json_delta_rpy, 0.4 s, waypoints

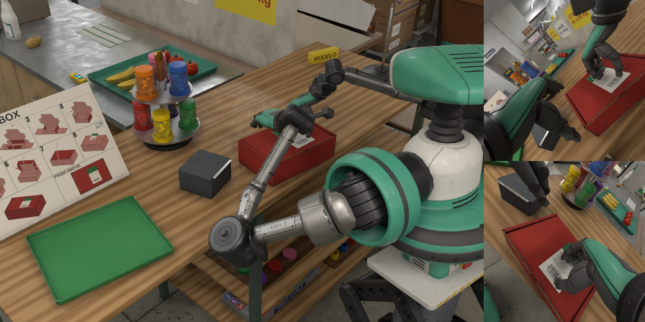R 529 -29 995, -16 4 -99, 86 50 -12, 42, tips 15 18 124, 21 75 126, 4 76 125, -13 76 122, -27 78 109. L 481 111 1050, 30 -5 -95, -93 19 -31, 96, tips 15 12 123, 21 -106 124, 4 -106 126, -13 -106 121, -27 -100 105. Base. Camera -465 850 1820, 68 -46 -58, -56 -83 -1

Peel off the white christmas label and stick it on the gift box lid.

{"right": {"position": {"x": -1.7, "y": 1.1, "z": -14.0}, "rotation": {"roll": -0.4, "pitch": 0.4, "yaw": -1.1}, "thumb": {"thumb_x": 0.1, "thumb_y": -0.1, "thumb_z": -0.2}, "index": {"index_x": 0.0, "index_y": -0.1, "index_z": 0.0}, "middle": {"middle_x": 0.0, "middle_y": -0.3, "middle_z": -0.1}, "ring": {"ring_x": 0.0, "ring_y": 0.1, "ring_z": 0.0}, "little": {"little_x": -0.2, "little_y": -0.2, "little_z": -0.5}}, "left": {"position": {"x": 34.0, "y": 78.5, "z": 20.0}, "rotation": {"roll": 1.8, "pitch": 11.6, "yaw": -9.0}, "thumb": {"thumb_x": 0.1, "thumb_y": -0.4, "thumb_z": 0.3}, "index": {"index_x": -0.1, "index_y": 0.4, "index_z": 0.0}, "middle": {"middle_x": 0.0, "middle_y": 0.2, "middle_z": -0.1}, "ring": {"ring_x": 0.0, "ring_y": -0.2, "ring_z": -0.1}, "little": {"little_x": -0.8, "little_y": -4.4, "little_z": -2.2}}, "base": {"forward": 0.0, "left": -0.4, "turn_left": 0.0}}
